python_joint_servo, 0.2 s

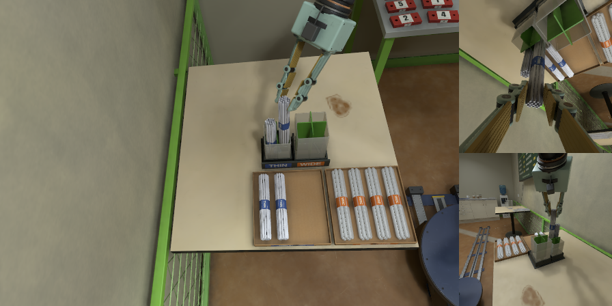R joints 34 38 105 58 46 -124, 804 -269 315, 43 44 -78, -71 70 1, 33. Torso joints 167. Camera 856 324 1070, 13 -49 -86, -99 -2 -13
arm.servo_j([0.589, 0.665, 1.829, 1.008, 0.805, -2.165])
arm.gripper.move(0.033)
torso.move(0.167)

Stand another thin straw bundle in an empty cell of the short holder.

arm.servo_j([0.589, 0.717, 1.847, 1.072, 0.767, -2.253])
arm.gripper.move(0.030)
